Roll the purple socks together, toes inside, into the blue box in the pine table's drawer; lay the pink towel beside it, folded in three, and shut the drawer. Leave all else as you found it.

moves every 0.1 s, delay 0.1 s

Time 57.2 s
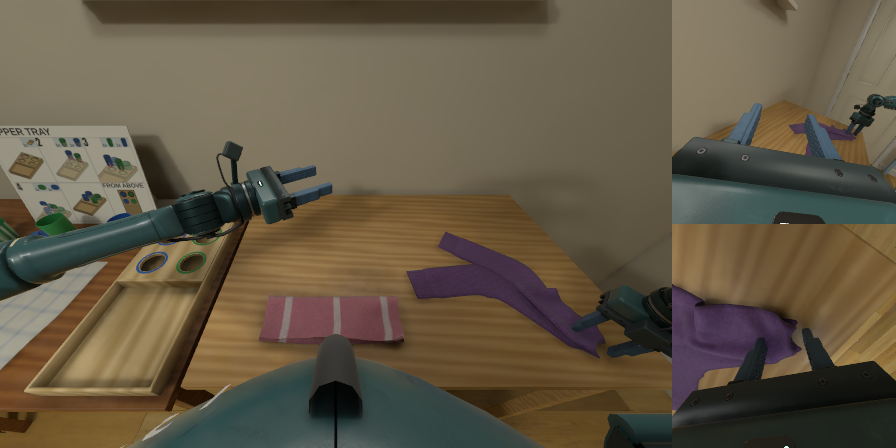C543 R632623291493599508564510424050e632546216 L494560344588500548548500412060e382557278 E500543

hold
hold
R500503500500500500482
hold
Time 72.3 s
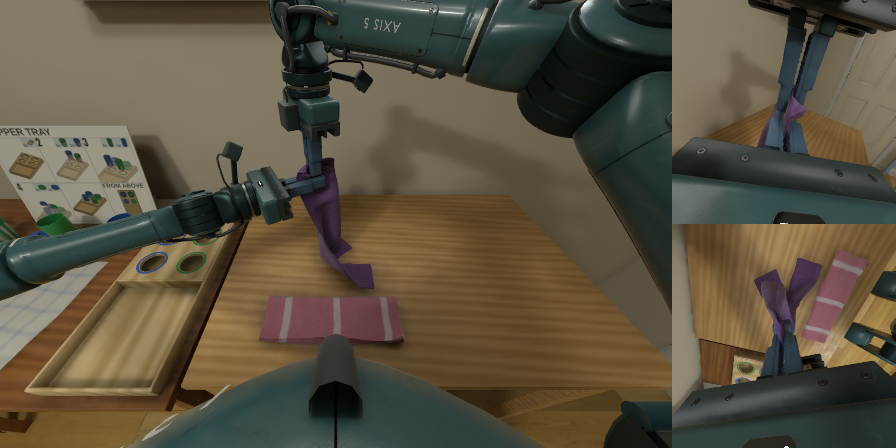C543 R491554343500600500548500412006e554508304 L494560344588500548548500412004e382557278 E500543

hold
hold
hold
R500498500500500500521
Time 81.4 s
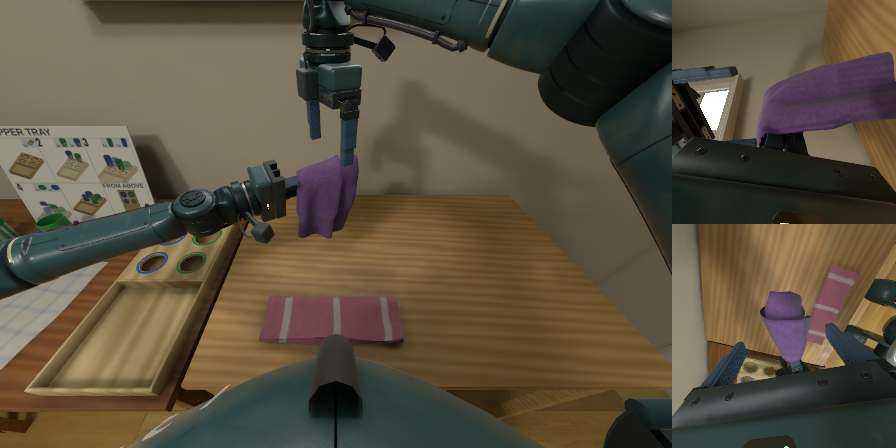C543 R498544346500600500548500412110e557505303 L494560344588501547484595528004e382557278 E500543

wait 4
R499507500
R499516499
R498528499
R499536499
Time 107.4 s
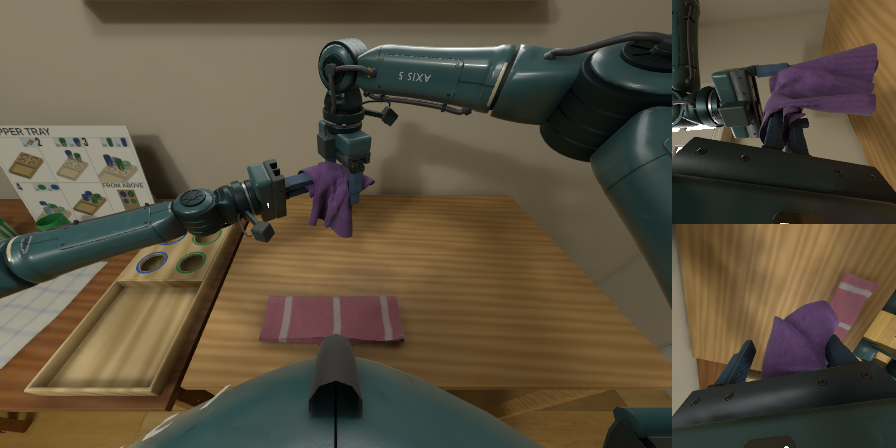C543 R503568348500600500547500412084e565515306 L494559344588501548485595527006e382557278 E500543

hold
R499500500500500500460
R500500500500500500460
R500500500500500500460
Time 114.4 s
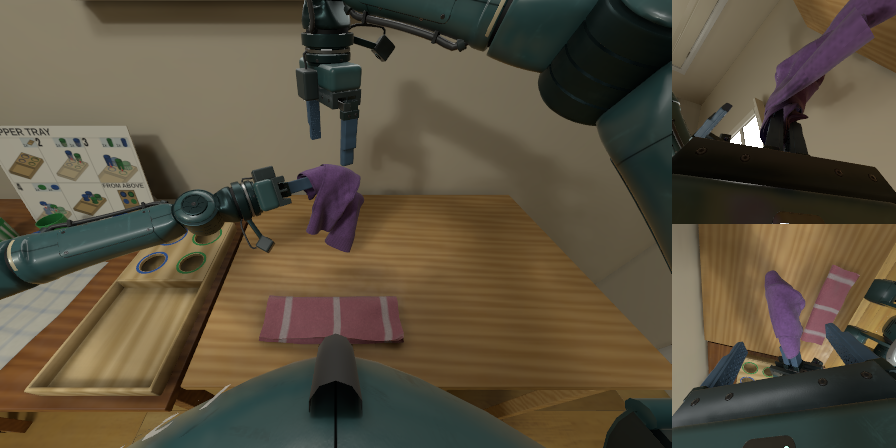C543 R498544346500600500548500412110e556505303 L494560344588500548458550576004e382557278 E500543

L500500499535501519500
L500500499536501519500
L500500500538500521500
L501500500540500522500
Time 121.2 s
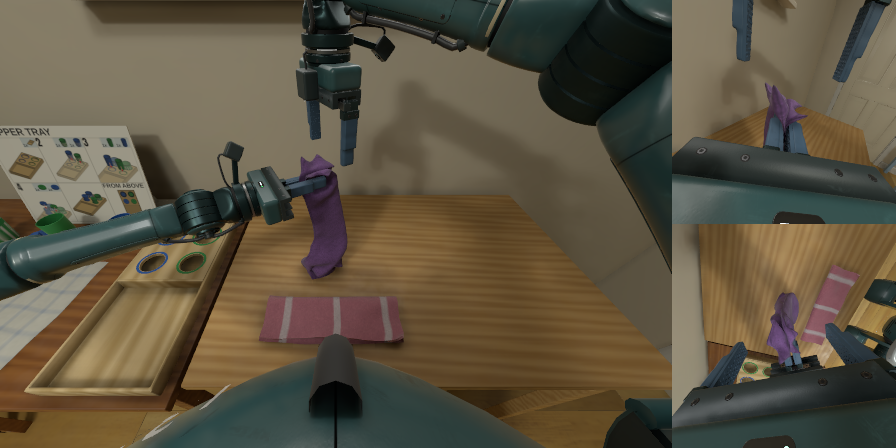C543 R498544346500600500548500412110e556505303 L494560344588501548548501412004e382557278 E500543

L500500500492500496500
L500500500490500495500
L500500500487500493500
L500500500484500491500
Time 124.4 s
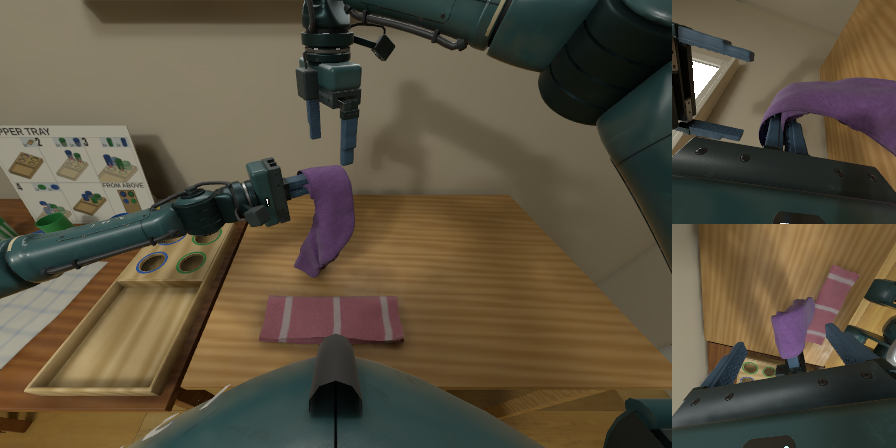C543 R498544346500600500548500412110e556505303 L494559344588500547508598484004e382557278 E500543

L500500500440500468500
L500500500440500468500
L500500500442500469500
L500499500442500469500
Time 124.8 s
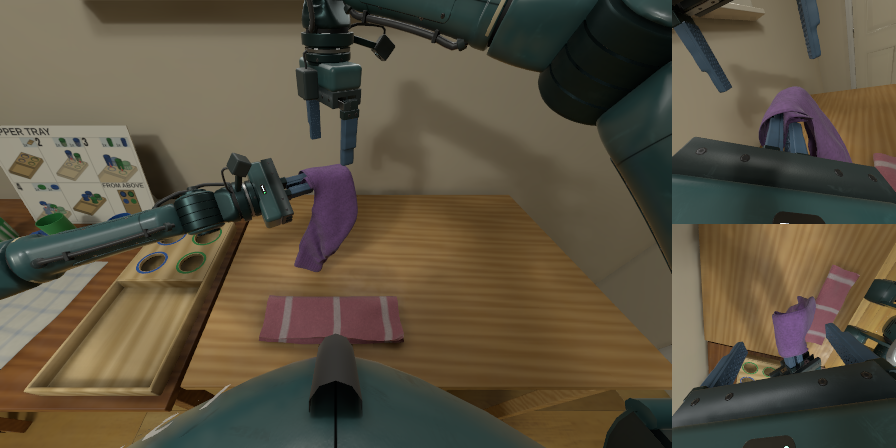C543 R498544346500600500548500412110e556505303 L494559344588500547543542420004e382557278 E500543

L499500501442500469500
L500500500442500469500
L500500501444500469500
L500499500445500470500
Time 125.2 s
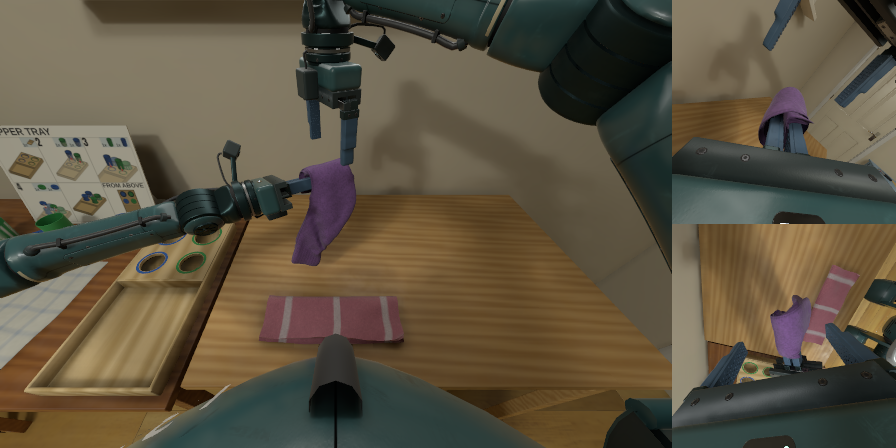C543 R498544346500600500548500412110e556505303 L494559344588501547541451424004e382557278 E500543

L499500500445500470500
L500500500446500471500
L500500500448500472500e500500500
L500500500449500472500
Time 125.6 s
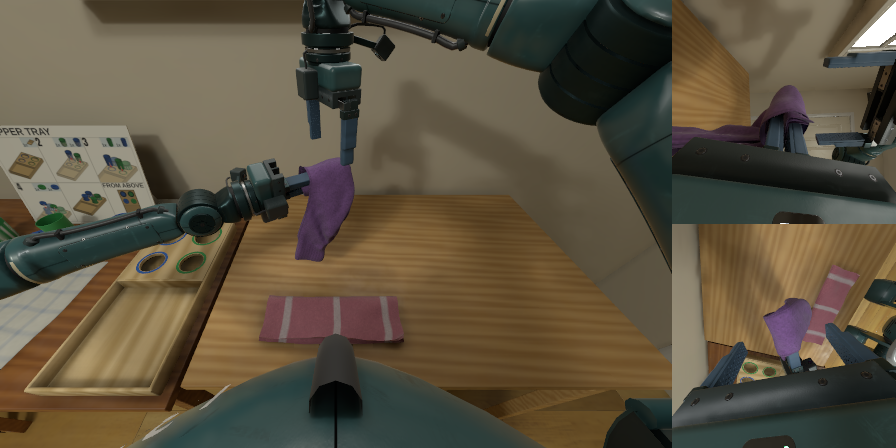C543 R498544346500600500548500412110e556505303 L494559344588501547503400496004e382557278 E500543

L500500501450500472500
L500501500451500473500
L500500500453500475500
L500499500454500476500
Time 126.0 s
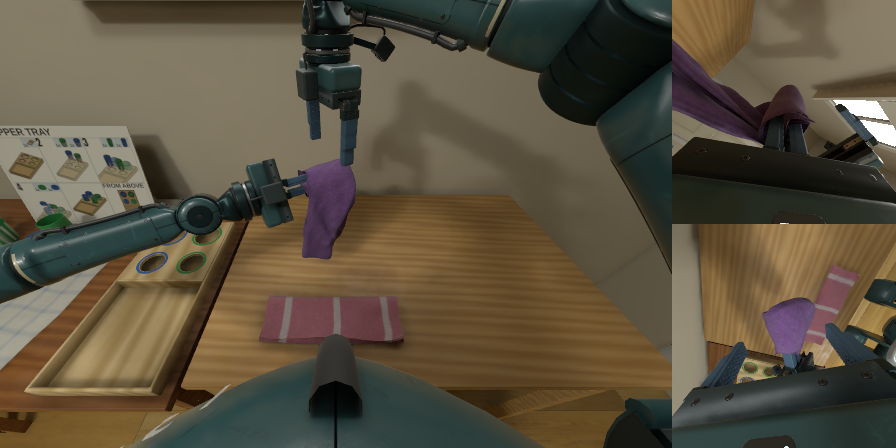C543 R498544346500600500548500412110e557505303 L494560344588500547471421555004e382558278 E500543

L500500500457500477500
L499500501459500477500
L500501500460500478500
L500500500462500479500
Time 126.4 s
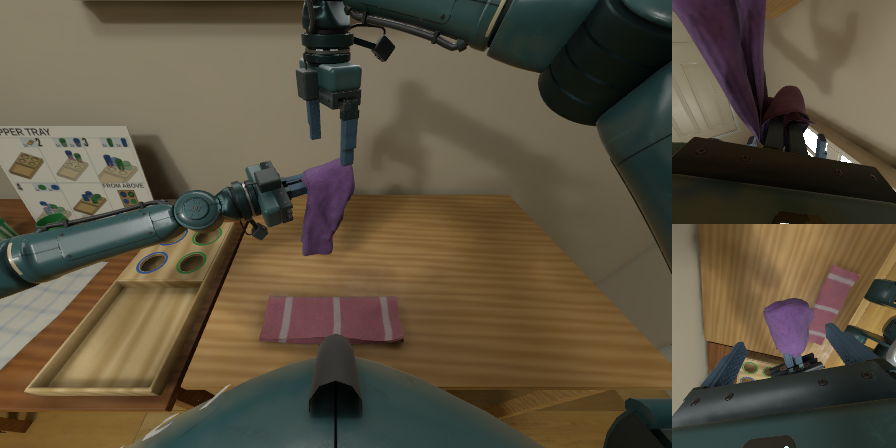C543 R498544346500600500548500412110e557505303 L494559344588500547453490588004e382558278 E500543

L500500500464500481500
L500500500467500482500
L500500500469500483500
L500500500471500484500
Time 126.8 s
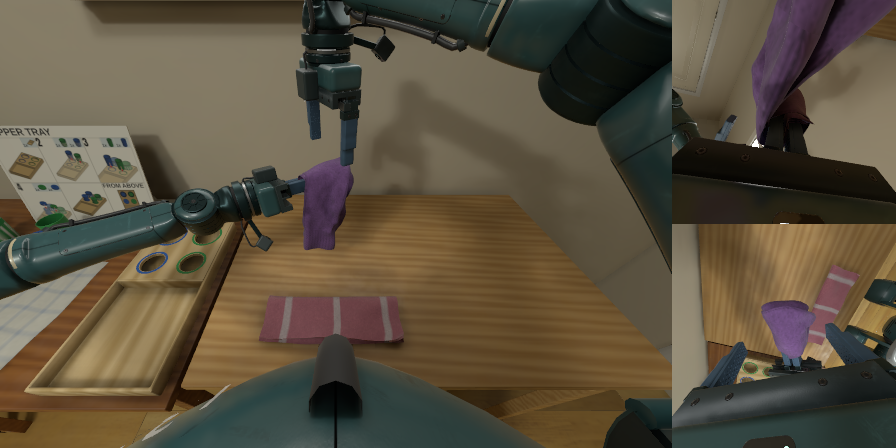C543 R498544346500600500548500412110e556505303 L494559344588500547457540581004e382557278 E500543

L500500500474500486500
L500500500476500487500
L500500500478500489500
L500500500481500490500
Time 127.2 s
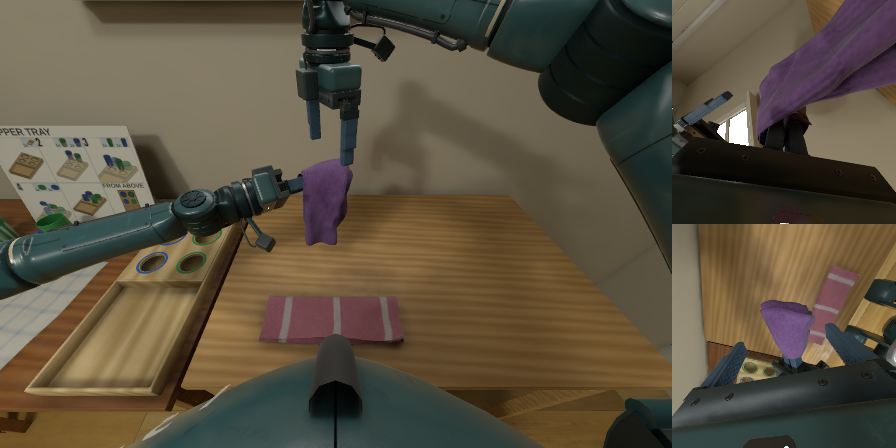C543 R498544346500600500548500412110e556505303 L494559344588500547469575558004e382557278 E500543

L500500500484500491500
L500500500486500492500
L500500500488500493500
L500500500491500495500
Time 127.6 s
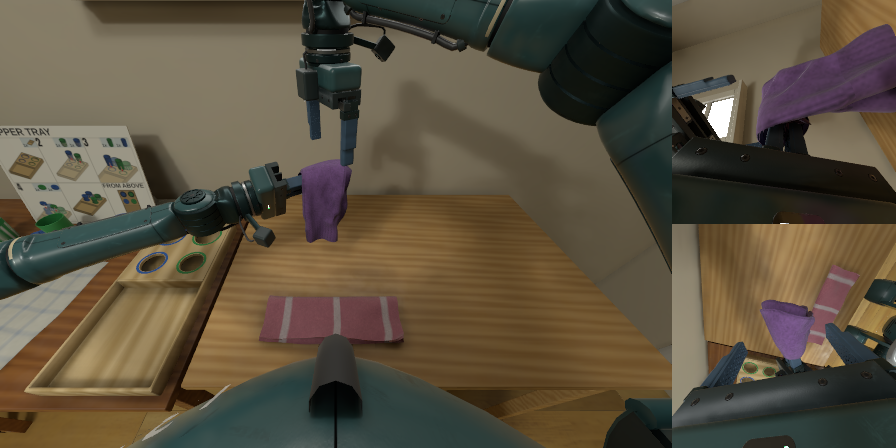C543 R498544346500600500548500412110e557505303 L494559344588500547480591537004e382557278 E500543

L500500500494500497500
L500500500496500498500
hold
hold
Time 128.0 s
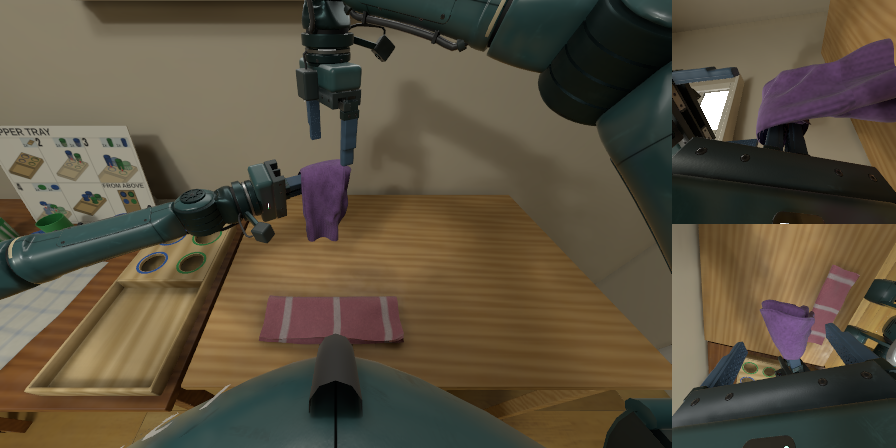C543 R498544346500600500548500412110e556505303 L494559344588500547485595528004e382557278 E500543

hold
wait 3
R500501500 L500500500500500500510
R501504499 L500500500500500500504
R501509499 L500500500500500500504
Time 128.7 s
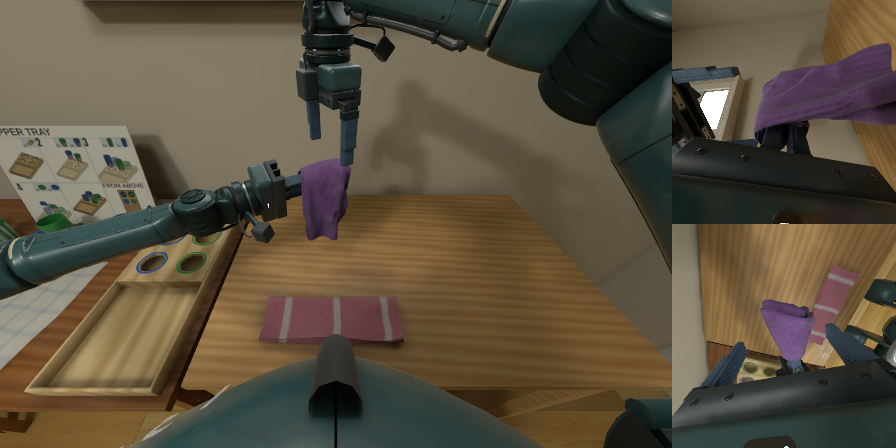C543 R498545346500600500548500412110e557505303 L494559344588500547485595527013e382557278 E500543

R502517499
R502524498
R503529498
R502531499
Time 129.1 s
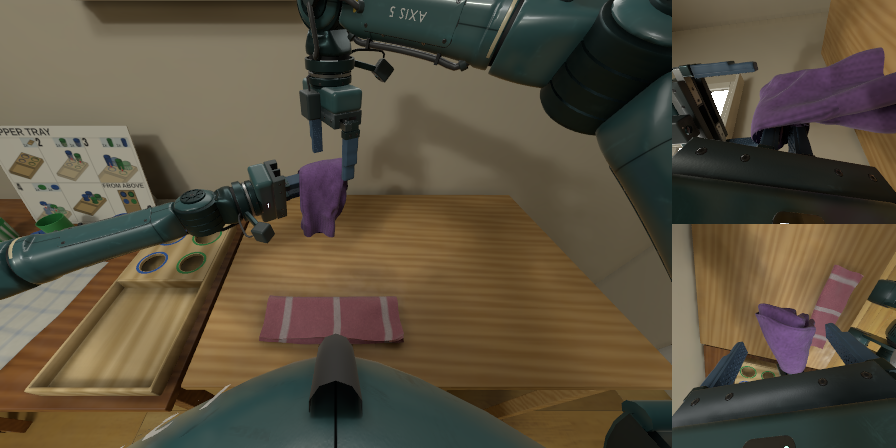C543 R499552346500600500547500412110e559508304 L494559344588500547485595527012e382557278 E500543

R500530500
R500528500
R500521499
R500514500
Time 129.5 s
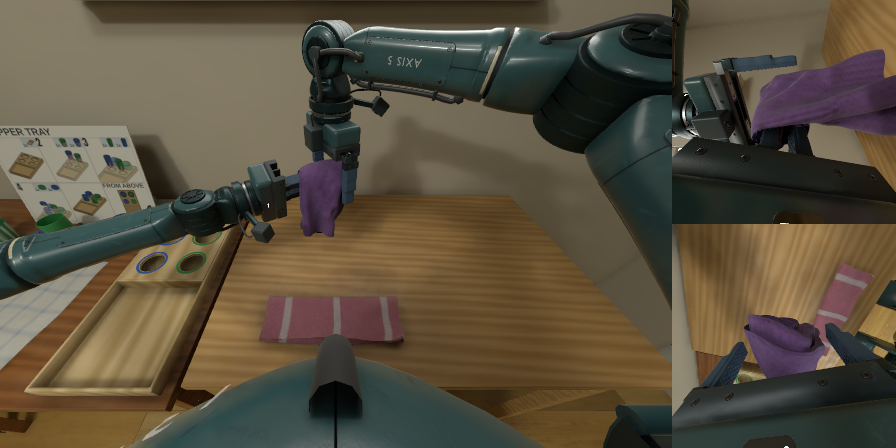C543 R499564345500600500547500412110e562513306 L494559344588500547485595527012e382557278 E500543

R500507500
hold
hold
R500499500500500500460
R500499500500500500460
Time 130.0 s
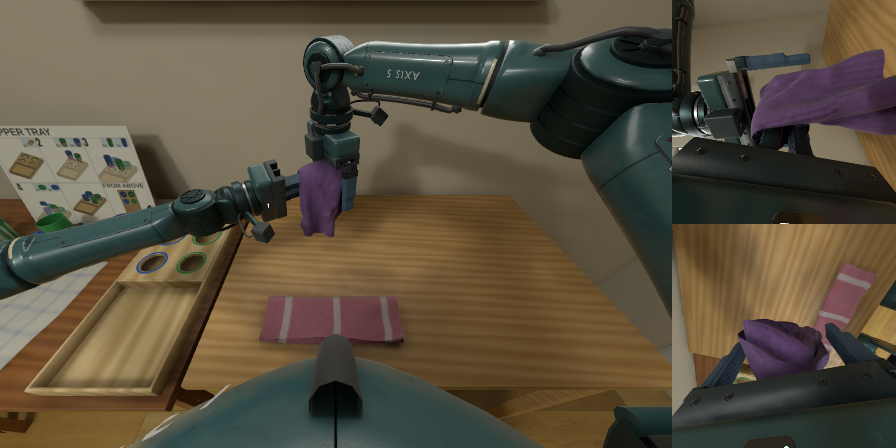C543 R499567345500600500547500412109e563515306 L494559344588500547485595527012e382557278 E500543

R500500500500500500460
R500500500500500500460
R500500500500500500460
R500500500500500500465
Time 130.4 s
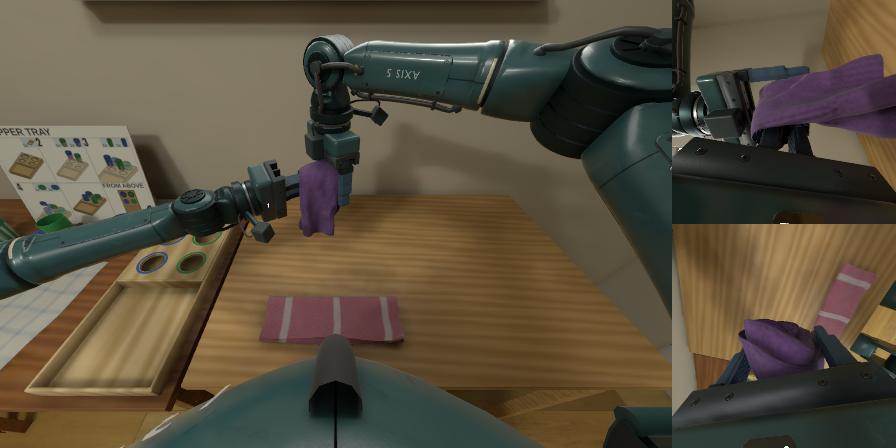C543 R499567346500600500547500412072e563515306 L494559344588500547485595527012e382557278 E500543

hold
hold
hold
hold
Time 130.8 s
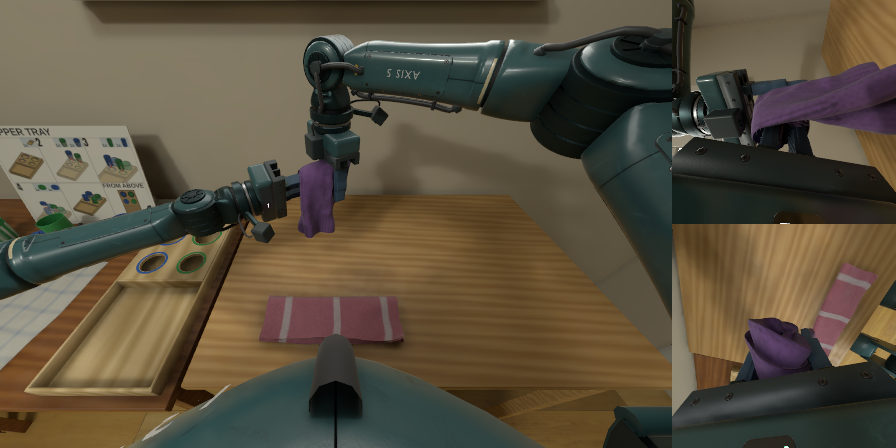C543 R499567346500600500547500412047e563515306 L494559344588500547485595527013e382557278 E500543

R500500500500500500490
R500500500500500500490
R500500500500500500490
R500500499500500500490
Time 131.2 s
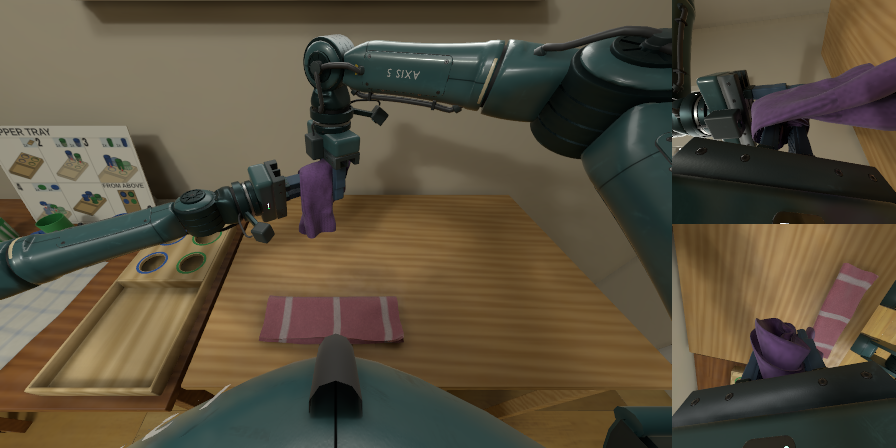C543 R499567346500600500547500412034e563515306 L494559344588500547485595527012e382557278 E500543

R500500499500500500490e500496499
R499500499500499500490
R499500499500499500490
R499501499500500500490
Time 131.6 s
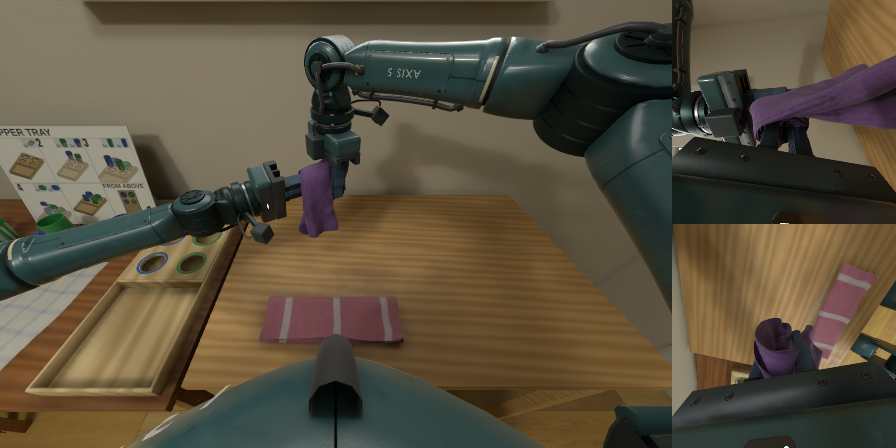C543 R499567346500600500548500412022e563514306 L494560344588500547485595527013e382557278 E500543

R499501499500500500490
R499500499500500500490
R498500499500499500491
R498500499500499500491
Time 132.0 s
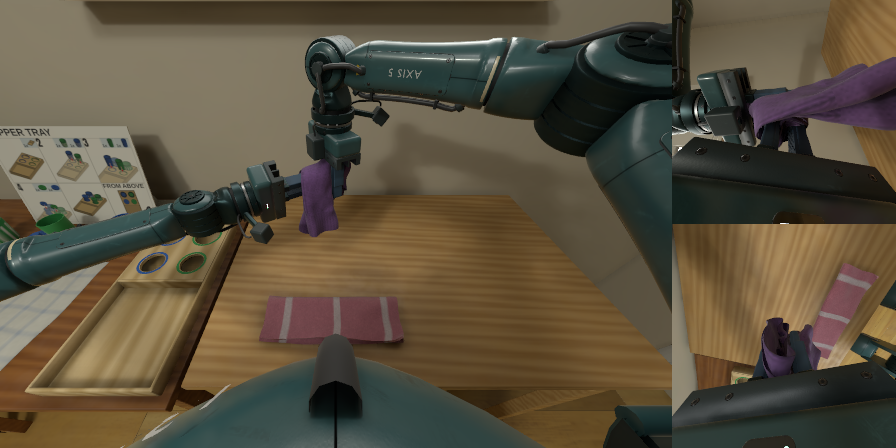C543 R500567346500600500547500412017e563514306 L494560344588500547485595527012e382558278 E500543

R498500499500500500492
hold
hold
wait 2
R502501502
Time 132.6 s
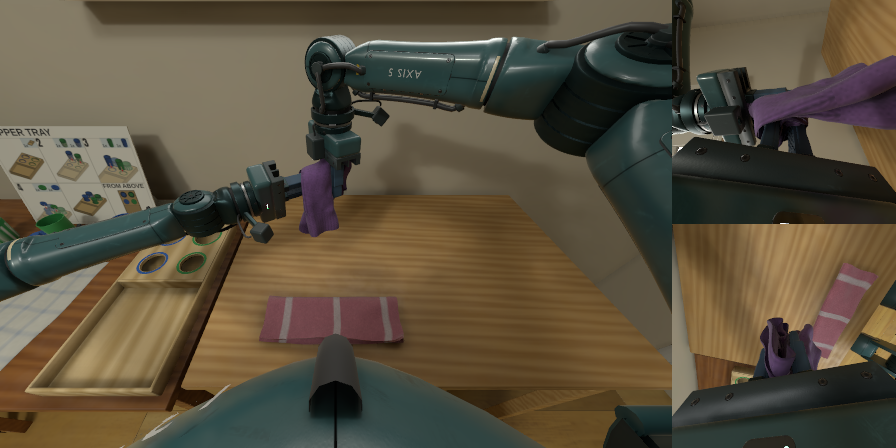C543 R499567346500600500547500412016e563514306 L494560344588500547485595527012e381558278 E500543

R507501504
R514500508
R519500511
R522501513
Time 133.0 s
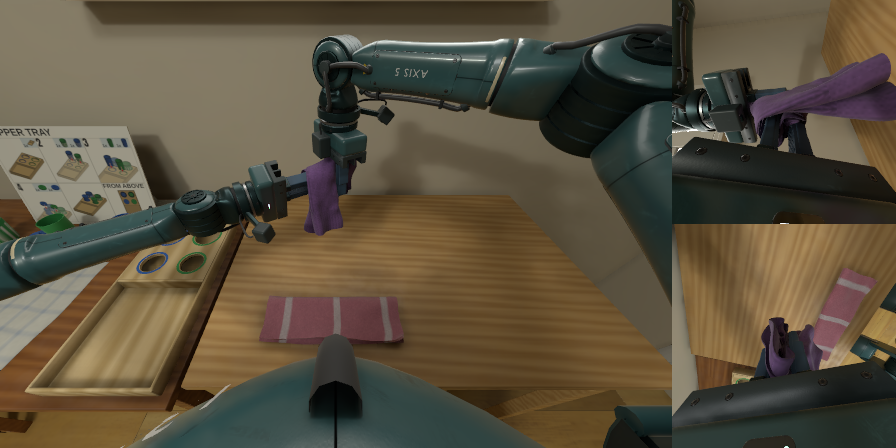C543 R503567348500600500548500412014e565514306 L494560344588500547485595527013e382558278 E500543

R522501512
R522500512
R521499511
R516500509
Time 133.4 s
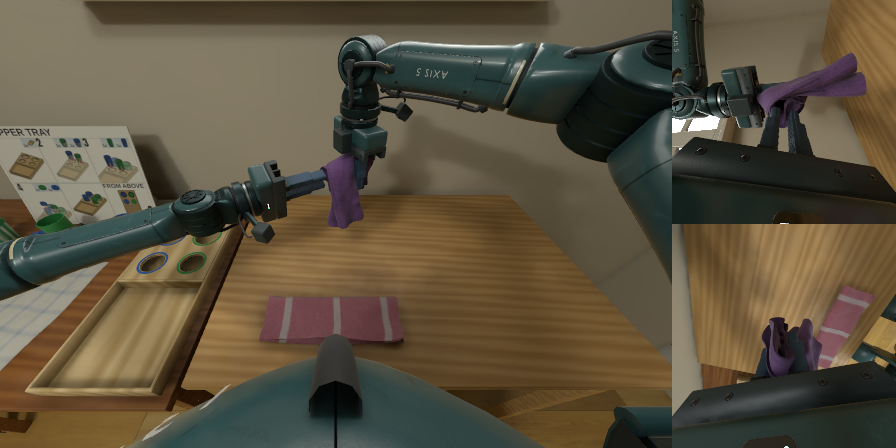C543 R512567353500600500547500412014e570515306 L494560344588500547485595527013e382557278 E500543

R511500506
R506500503
hold
hold
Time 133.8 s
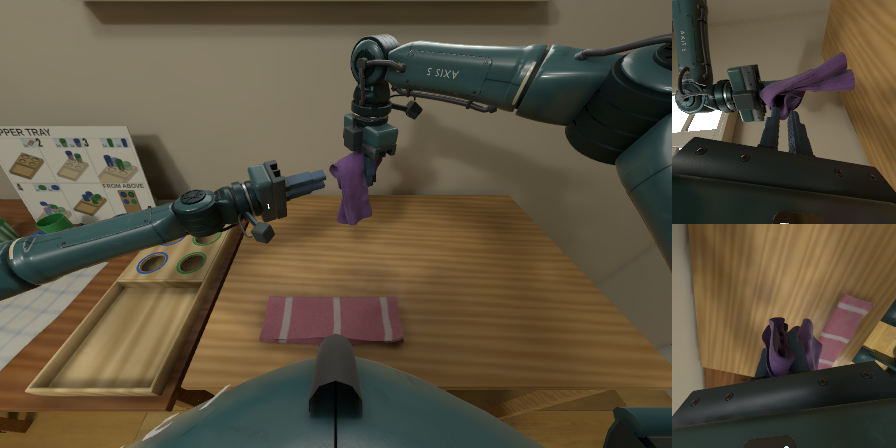C543 R516567355500600500547500412014e572516305 L494560344588500547485595527013e382557278 E500543

hold
hold
hold
hold
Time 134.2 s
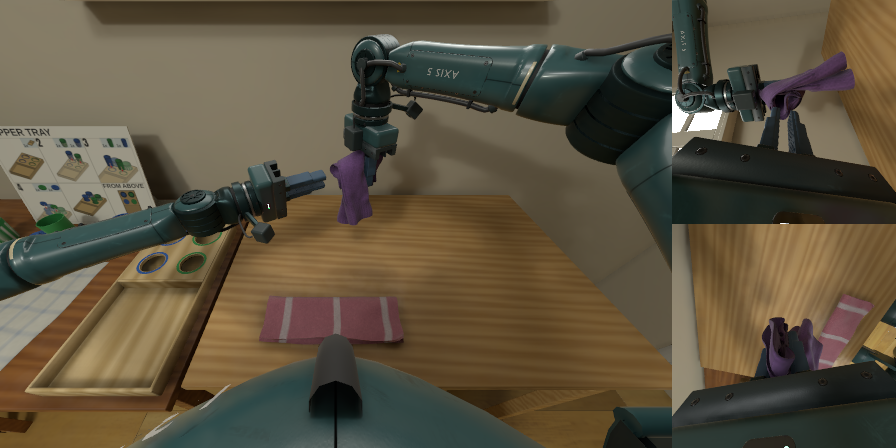C543 R516567355500600500547500412014e572516305 L494560344588500547485595527013e382557278 E500543

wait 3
R504500502
R508500504 L501500499502501501500
R512501505500501500500 L504501495506503504500
R514502504 L507502490511506506500
R513503501500502500500 L512503484516510509500
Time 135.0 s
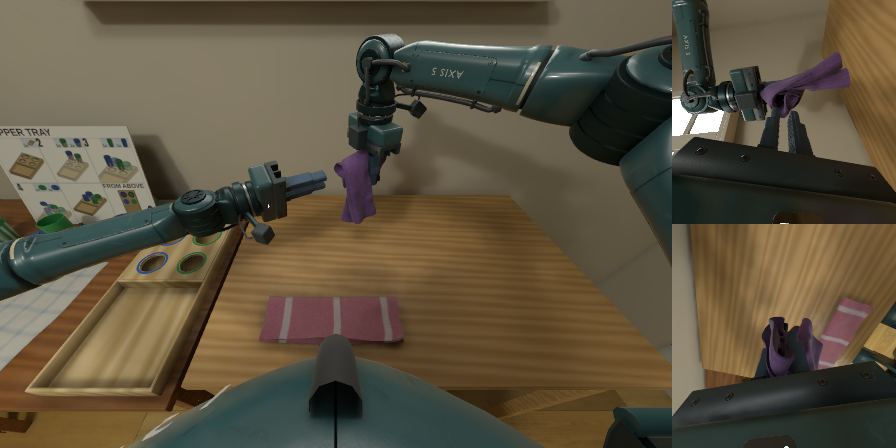C543 R519567356500600500547500412014e574516305 L495560343589501546483594531013e382557278 E500543

R512503499500504500500 L515505481521513512500
R510503497500504500500 L517505478524515514500
R509503496500504500500 L517506477526516514500e506500508
R509503495500504500500 L516507477527516514500
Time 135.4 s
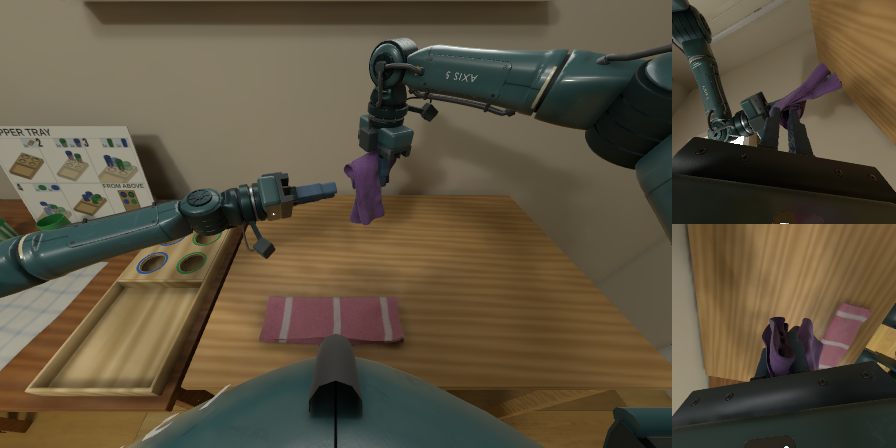C543 R524569356500600500543500410014e578517304 L500562336595504530478578559013e383557281 E500543

R509503495500504500500 L514509478526516515513
R509503495500505500500 L511511479526516515500
R510503494499506500500 L508514481526516515522
R511504494499506500500 L505519484526517515500
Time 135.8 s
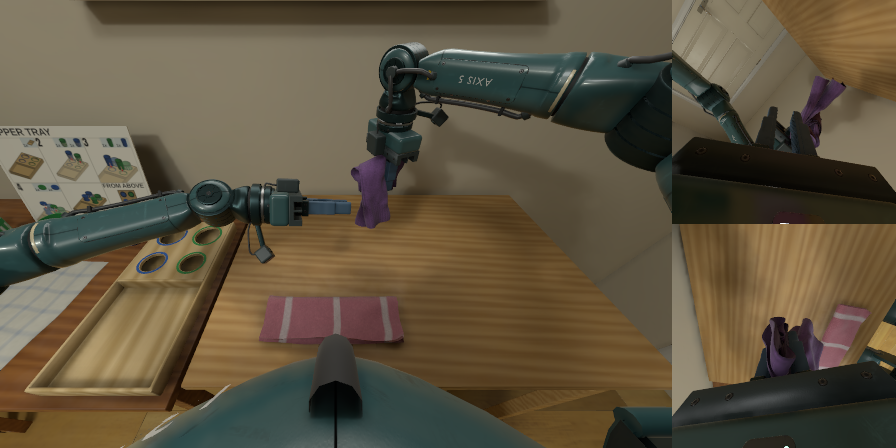C543 R528570354500600501538501407014e582517303 L506565326598516512482545588024e386555284 E500543

R511504494500506500500 L501520486525517515516
R512504494500506500500 L500522486525517515500
R512503494500506500500e512496493 L499521487525517515510
R512503494500506500500e512497493 L497521490525517516500
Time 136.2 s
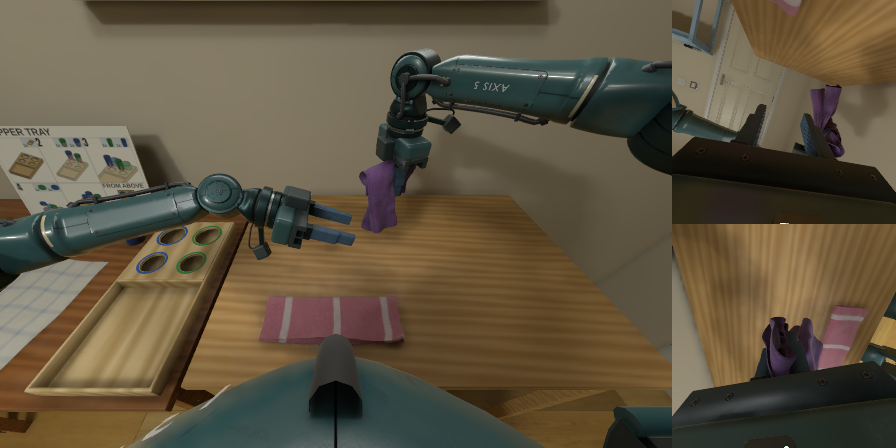C543 R532572351500600500529500404014e588517301 L507573320594535498500507600049e388552288 E500543

R511503493500506500500 L495521493524517516500e508484510
R512504493500506500500 L491521496523518517500
R513503494500507500500 L487521500523518518500
R512503494500507500500 L485520505523518518500
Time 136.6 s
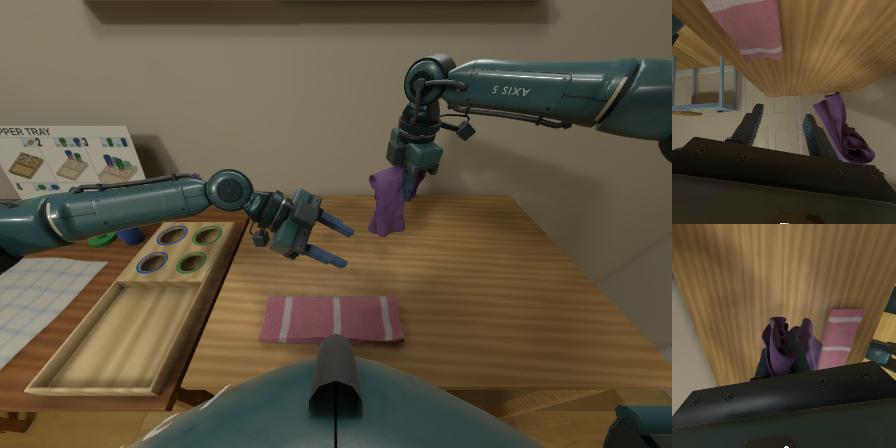C543 R538573348500600500520500402014e594517297 L504583317579561491531472591056e392545292 E500543

R512503494500507500500 L483520507523518518500
R512504494500506500500 L481519508522518518500
R512503494500506500500 L481517509521518518500
R511503494500506500500 L479515513521518520500
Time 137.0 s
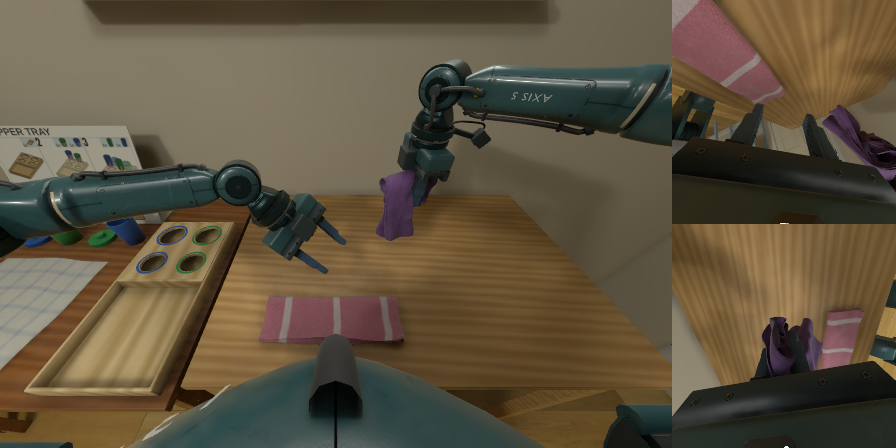C543 R542574346500600500512500401014e598517295 L498590319562578495558459570056e394542294 E500543

R510503494499505500500 L478512516521517521500e510480507
R510504495499504500500 L475506520521517522500
R510504495500503500500 L474502522519517522500
R510504495500503500500 L472499525519517523500
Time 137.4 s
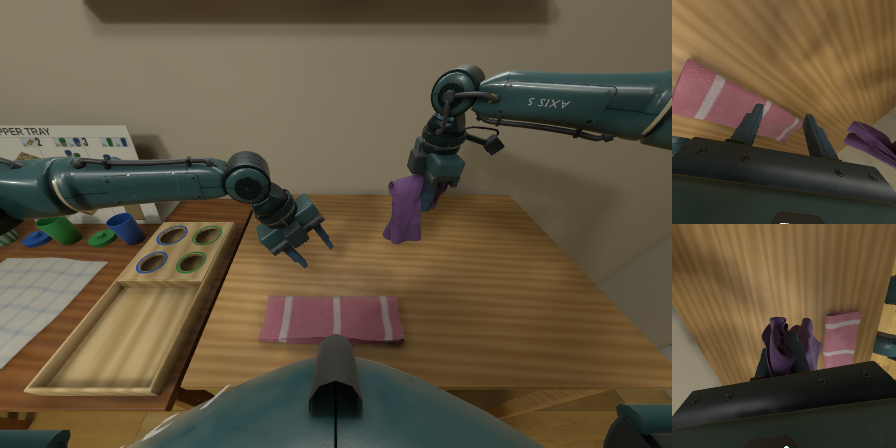C543 R547576343500600500504500400014e602518292 L487595327534594511587465535056e398533297 E500543

R509504495500503500500 L472498525518516523500
R509504495 L474497524518514522500
R508503496500502500500 L478497522515512519500
R506502497500502500500 L483497517512510514500
